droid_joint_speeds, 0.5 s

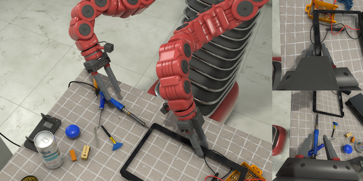R joints 43 8 -32 19 -15 -38 72, 619 -44 68, 16 65 -74, 98 0 21, 40. L joints 23 9 -27 18 -83 -32 82, 586 300 22, 6 58 -81, 99 9 14, 28. Torso joints 642. Camera 1076 410 929, -48 -37 -80, -61 79 0

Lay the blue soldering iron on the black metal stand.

[0.08, 0.00, 0.05, -0.08, 0.10, 0.10, -0.02, 0.50, 0.00, 0.00, 0.00, 0.00, 0.01, 0.00, 0.01, 0.72, 0.000]
